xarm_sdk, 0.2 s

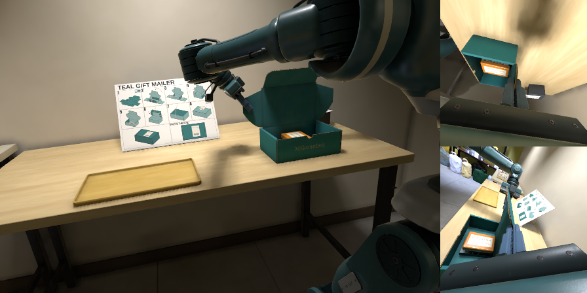R 550 -43 270, 21 95 -24, 78 -2 63, 2. L 576 223 168, 1 -61 -79, 100 1 0, 2. Base. Camera -390 519 380, 93 -17 -33, -21 -97 -8
right.set_servo_cartesian([550.0, -43.2, 270.4, 111.0, -47.6, 151.4])
right.set_gripper_position(16)
left.set_servo_cartesian([576.3, 223.4, 168.1, 179.8, 37.8, 90.3])
left.set_gripper_position(18)
base.move(0.0, 0.0, 0.0)

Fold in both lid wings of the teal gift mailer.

right.set_servo_cartesian([542.6, -44.9, 258.9, 101.0, -30.9, 157.3])
right.set_gripper_position(0)
left.set_servo_cartesian([575.8, 223.3, 168.0, 180.4, 37.7, 90.6])
left.set_gripper_position(0)
